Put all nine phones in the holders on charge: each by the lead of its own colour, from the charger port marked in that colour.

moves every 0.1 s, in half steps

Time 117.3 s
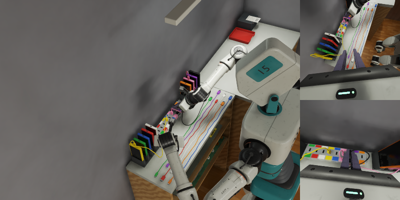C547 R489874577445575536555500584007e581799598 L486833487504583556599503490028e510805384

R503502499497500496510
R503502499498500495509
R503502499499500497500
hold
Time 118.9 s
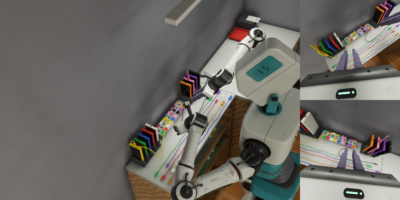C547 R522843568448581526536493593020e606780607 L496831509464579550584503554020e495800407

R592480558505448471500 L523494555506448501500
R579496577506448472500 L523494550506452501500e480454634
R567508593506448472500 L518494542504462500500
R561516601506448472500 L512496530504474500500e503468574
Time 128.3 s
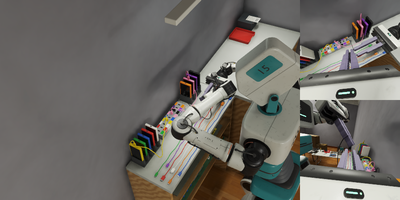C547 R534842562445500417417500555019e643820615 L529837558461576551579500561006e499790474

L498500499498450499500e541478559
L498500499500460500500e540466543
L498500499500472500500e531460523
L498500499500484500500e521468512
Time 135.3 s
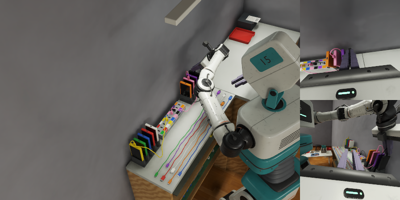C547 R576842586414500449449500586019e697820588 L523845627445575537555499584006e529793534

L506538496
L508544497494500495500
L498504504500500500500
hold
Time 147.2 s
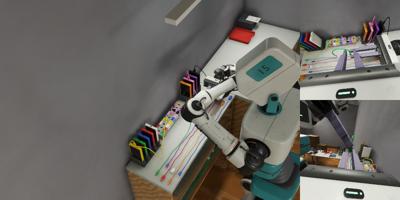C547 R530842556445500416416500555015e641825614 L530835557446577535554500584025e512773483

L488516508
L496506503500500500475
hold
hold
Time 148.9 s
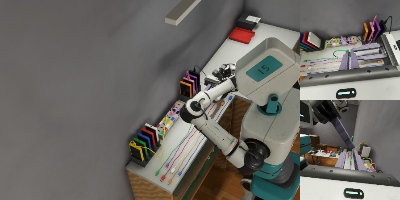C547 R532842560445501417417500555028e642825614 L528838558446577535555500584007e511774483

R541496563509506491500 L483502479
R543492564521514479500 L463504456
R540486556530518470500 L442506431
R535486547536520466500 L428508413500500500500
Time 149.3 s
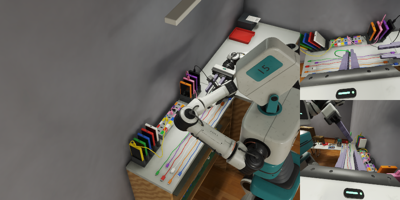C547 R542840573438524425423504564028e655815613 L519838547446576536555500584007e504775473

R533486544537522462500 L420512406
R530484545537524462500 L419514409e456514380
R532484546537524462500 L412528428e467524390
R532486546537524462500 L405542453
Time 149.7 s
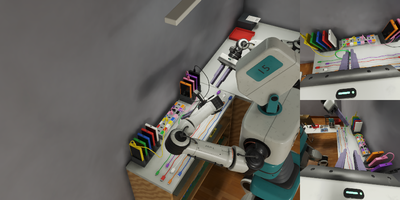C547 R548836581438556444435504576028e664807610 L503842531446576536555500584007e494779448

R529488547535524463500 L404558484
R526490543531522466500 L410564509
R522492534525516474500 L431556516
R514494522517510482500 L453538516
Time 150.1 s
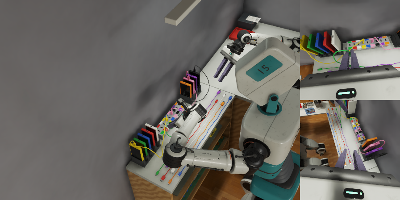C547 R554834591449581471449498586028e660805612 L483856531446577535555500584007e490789439

R508496511509506491500 L476518509
L492506503
hold
hold
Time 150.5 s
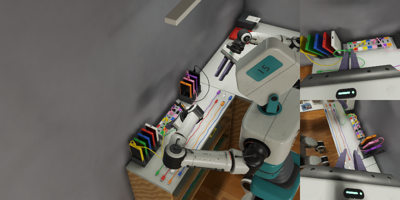C547 R555833592450583474451497587028e659804612 L481857531446576535555500584007e490791439

hold
hold
hold
hold
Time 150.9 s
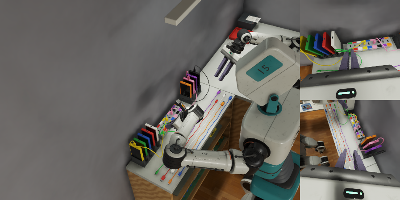C547 R555833592450583474451497587028e659804612 L481857531446577535555500584007e490791439

hold
hold
hold
hold
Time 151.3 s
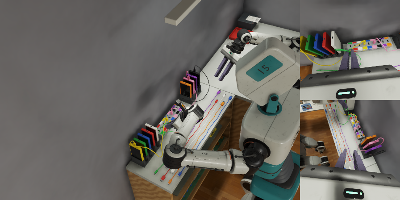C547 R555833592450583474451497587028e659804612 L481857531446577535555500584007e490791439

L475504519e500496509
L453512535
L447526539
L452538533
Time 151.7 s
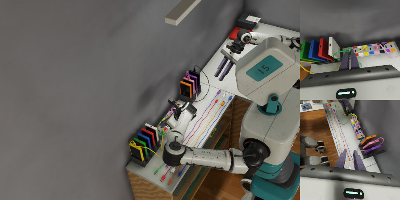C547 R555833592450583474451497587028e659804612 L472861538446577535554500584007e490792443

L460546523
L473548516
L482540511
L486528507
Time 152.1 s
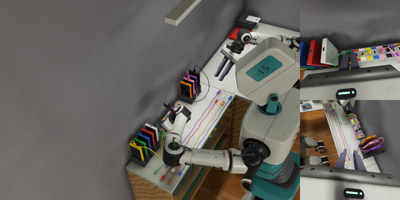C547 R555833592450583474451497587028e659804612 L466870542446577535555500584007e489798447

L492514503
Le501494503
hold
hold
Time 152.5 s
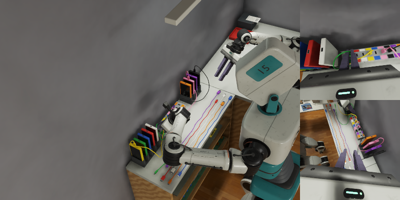C547 R555833592450583474451497587028e659804612 L466871542446577535555500584007e489798447

hold
L500500500
L500504500
L502508501
L501510498
L503512499
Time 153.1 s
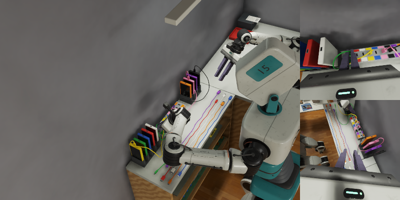C547 R555833591450583474451497587028e659804612 L466872542446576535555500584007e489799448

L503516499
L503522499
L503520499
L504522497
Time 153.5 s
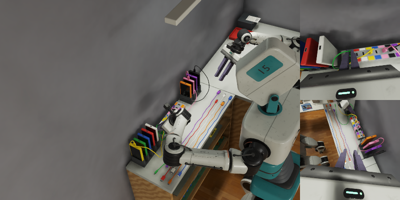C547 R555833591450583474451497587028e659804612 L466873542445576535555500584007e489800448

L504524497
L504524497
L506528496
L506532496
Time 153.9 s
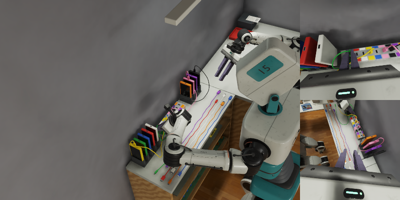C547 R555833591450583474451497587028e659804612 L466874542444575536555500584007e489801448

L506536496
L507542494
L507546494
L497504501498500499500
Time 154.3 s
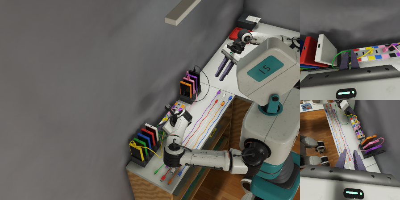C547 R555833591450583474451497587028e659804612 L466874542443574537555500584007e489801448

hold
hold
hold
hold
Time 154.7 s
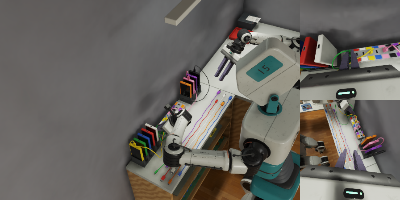C547 R555833592450583474451497587028e659804612 L466874542444575536555501584007e489801448

hold
L500500500
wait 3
L500500500500500500510
L500500500500500500509
hold
hold
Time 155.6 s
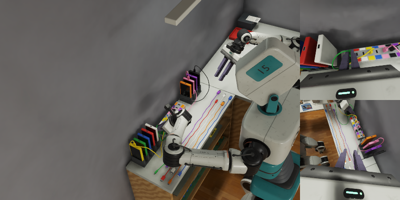C547 R555833592450583474451497587028e659804612 L466874542444575536555501584016e489801448

hold
hold
R500500500500500500492
R493500492499508502500 L513482491
R484498482499520502500 L532458479
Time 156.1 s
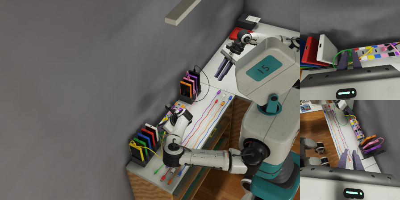C547 R554833590449582476454498589020e659804612 L468872540444575536555501584016e489800447

R474496470501532503500 L550432468
R465494462500542504500 L562416461
R460496457498548504500 L568410454500502500500e510442465
R459494455497552505500 L567410447496504498504
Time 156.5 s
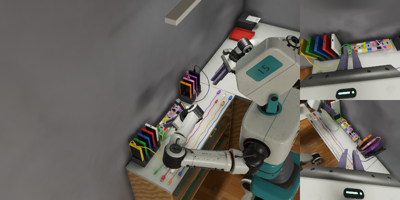C547 R546832582442581494485497599020e652803614 L481854531444574537556501583016e490791440

R458494452499554506500 L555422433488518497500
R458494452499554506500 L539440417480536495500
R456494453497552505500 L522458406475546493500
R458492454497552505500e363452482 L509468405473550492500
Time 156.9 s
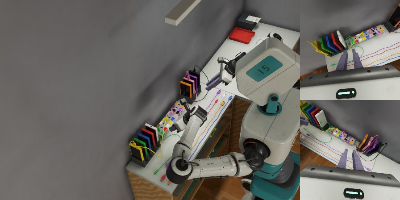C547 R538831573440579514519497598020e629797616 L488842516455580538572508568020e494785419

R460494457497550505500 L489484409472552494500
R465494462499546506500 L470500413472552494500
R472496469499536506500 L451512415473552492500
R481498478498524504500 L441516418472552494500
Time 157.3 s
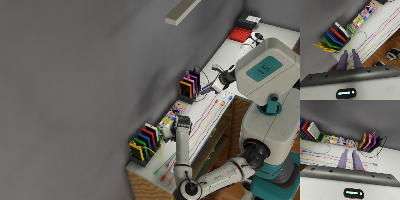C547 R530830564445576534552499585020e603788608 L481842494476591534595514529020e501792399

R492498489499512502500 L439518419471552495500
L440520419471552495500e509506486
L444532426472552494500
L449544439472552494500
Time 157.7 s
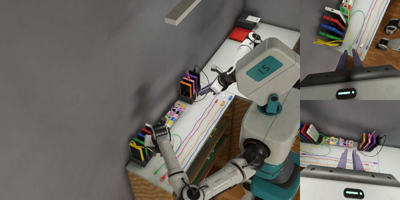C547 R529829564446576536555500584020e599787606 L468847478491597522599511488020e503795395

L458566458471552495500
L463584474473550496500
L472592485475546497500
L477594487479538497500
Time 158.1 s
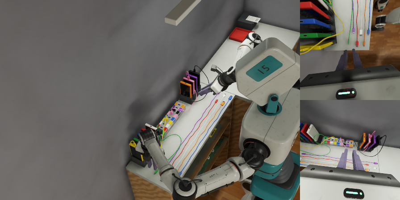C547 R529830564446576536555500584020e599787606 L461865472500600504588502452020e498797403

L485580493487524499500e486510526
L495562497
R500500500 L499534502499502502500
hold
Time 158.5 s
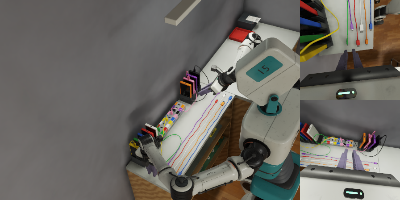C547 R529830564445576536555500584020e599787606 L460877472501600500584499446020e495799407

L500500500
hold
hold
L500516513500508500500
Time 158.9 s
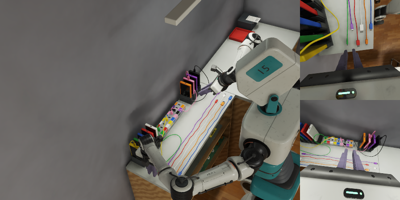C547 R529830564446576536555500584020e599787606 L460877472500600500584500446020e496799407

L503534528500516500500
L503540528500518500500
L501536521502514501500
L502532510
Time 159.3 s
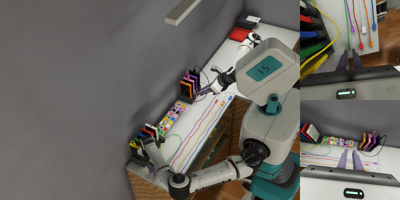C547 R529830564446576536555500584020e599787606 L460885477500600500577500436020e493802411

L501528503
L500516500
L500506500
hold
L500500500500500500480
hold
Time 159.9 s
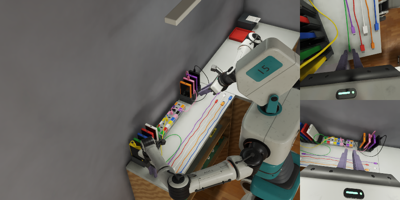C547 R529830564446576536555500584020e599787606 L460888477500600501577500436020e493803412

hold
hold
hold
hold
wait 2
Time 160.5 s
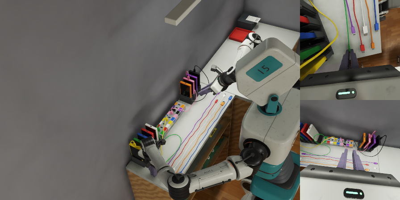C547 R529830564446576536555500584020e599787606 L460888477500600500577500436006e493803412

L500470500
L505438498503500499500
L520412494511500492500
R499500497500500500505 L535400492520500485500
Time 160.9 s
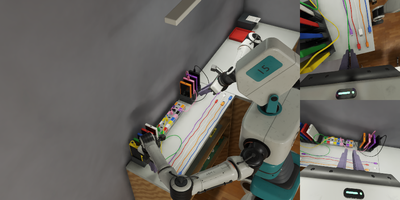C547 R529830564446576536555500584020e599787606 L463874477504600506577501436006e495800408

R495498491498490499500 L547398498528498478500
R492498483498478499500 L556406508535498472500e530490450
R488496474500464500500 L560428532539498468500
R485494466500454500500 L558452556542498467500
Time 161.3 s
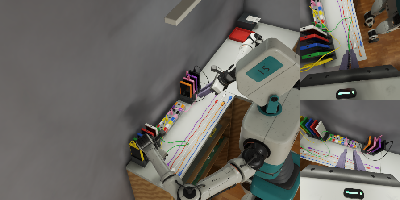C547 R527829559440576524537500593025e602789608 L475856481523592532578502438006e501799397

R482496463500448500500 L555472567544496467500
R481496460500446500500e529520518 L555478572546496466500
R481494460500446500500e526516514 L557478573546496466500
R481494460500446500500 L555478572546496468500
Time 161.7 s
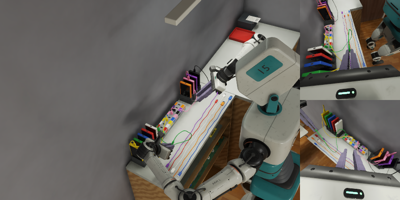C547 R523828551436577499497500600025e607793611 L487851496542568560581502441006e502803395

R481496460500444500500 L554480574544496467500
R481494460500444500500 L554478574545498466500
R481494460500446500500 L557478573546498466500
R482494458500446500500 L554478569546496468500
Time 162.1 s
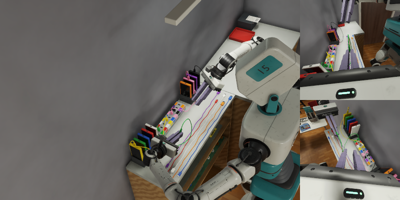C547 R519827542442577473458500591025e607798612 L500846512554532578582501443006e501810395

R482494458500444500500 L551480566540496470500
R481496460500444500500 L545482560537496473500
R481496460500446500500 L532486546527496480500e493534521
R482500458500448500500 L522490528519498487500e495522515
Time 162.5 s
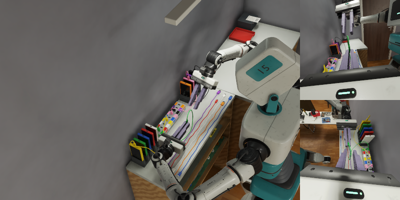C547 R515826534456577454428501570025e599802609 L507843523555505584584500445006e500819400

R478514457500464500500 L512494512510500493500e496508509
R474534457500480500500 L505500504
R477538463
R482534472 L500500500500500500500
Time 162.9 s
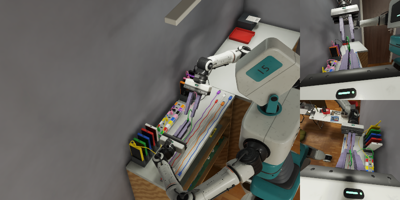C547 R510831525466577446416501555025e589806604 L509842524555500584584500445006e499820401

R485530475
R487526481
R492516489
R498506499499500502475
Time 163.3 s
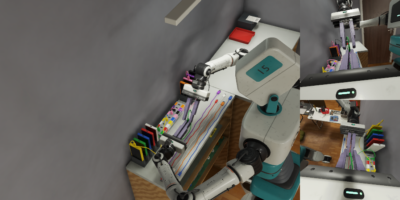C547 R507837521465577447417501555025e586808602 L509842524555500584584500445006e499820401

hold
R500500500
hold
hold
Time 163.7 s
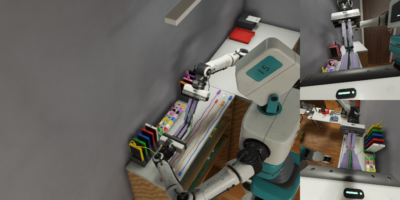C547 R507837521465577446417500555006e587808602 L509842524555500584584500445006e499820401

hold
hold
hold
hold
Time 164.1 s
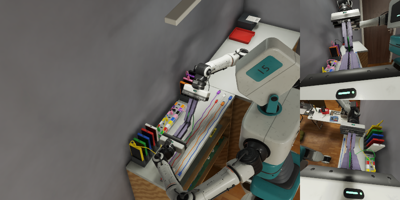C547 R507837521465577446417500555006e587808602 L509842524555500584584500445006e499820401

hold
hold
hold
L500500500500500500513
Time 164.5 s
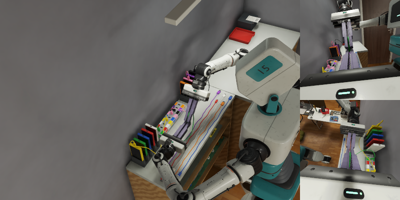C547 R507837521465577446417500555006e587808602 L509842524555500584584500445006e499820401

hold
hold
hold
hold
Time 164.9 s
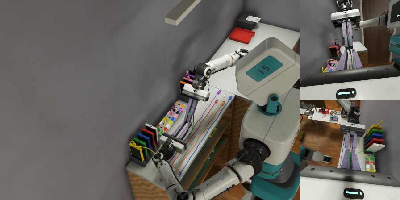C547 R507837521465577446417500555006e587808602 L509842524555500584584500445019e499820401

hold
L495500491
L488500479
R500500500500506500500 L482500472
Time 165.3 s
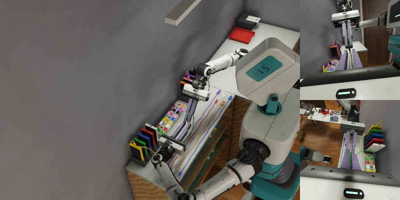C547 R507837521465577446417500556006e587808602 L507842521555500584584500445019e500819400

R500500500500516500500 L482500472
R501498503500530500500 L487500481
R500500504500542500500 L495500491
R498500504500550500500
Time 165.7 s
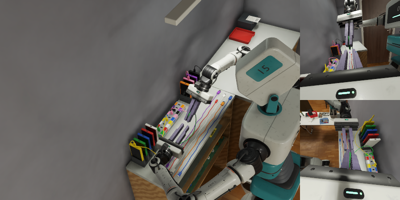C547 R507837522452577457433500575006e589806604 L505842518555500584584500445019e501819398

R498500504500554500500 L500500500
R499500502500554500500
R500500504501554498500
R500500504501556498500e468458470
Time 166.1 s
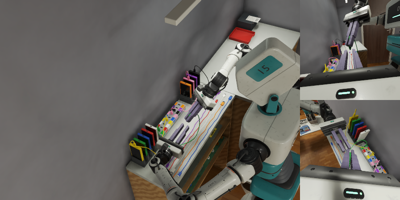C547 R507837523439577480468500595006e586799601 L505842518555500584584500445019e501819398

R498500504500556500500
R499500502500556500500
R499500502498556499500
R498500504500556500500
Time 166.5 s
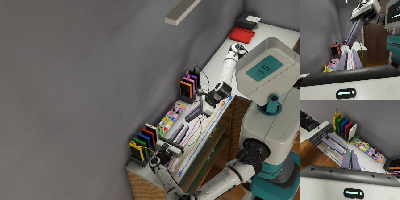C547 R507837523436577503504500600006e577791591 L505842518555500584584500445019e501819398

R500500504500554500500
R500500504500552500500
R500500504500550500500e467476438
R499500502500540500500e481464447
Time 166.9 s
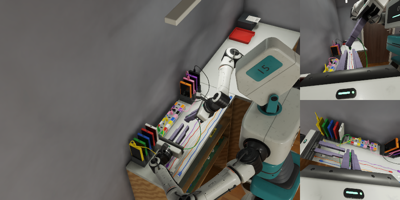C547 R507837524443577529546500589006e568787578 L505842518555500584584500445019e501819398

R500500500500528500500
R501500503500516500500e495484478
hold
R500500500498502499500
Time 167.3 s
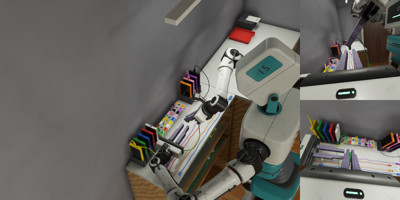C547 R507837524446577535555500584006e567782572 L505842518555500584584500445019e501819398

hold
R500500500500500500500
R500500500
hold
hold
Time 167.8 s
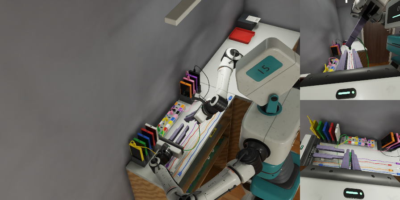C547 R507837524447577535555500583006e566782572 L505842518555500584584500445019e501819398

hold
hold
B500500504
B500500516
B500500532
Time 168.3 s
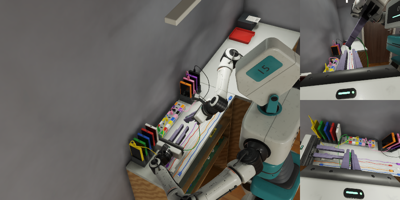C547 R506837523446577534554500584006e565782571 L504842516553500585585500447019e502819396

R499500497 L499500497 B500500547
R500500496 B500500559
L499500497 B500500566
B500500569
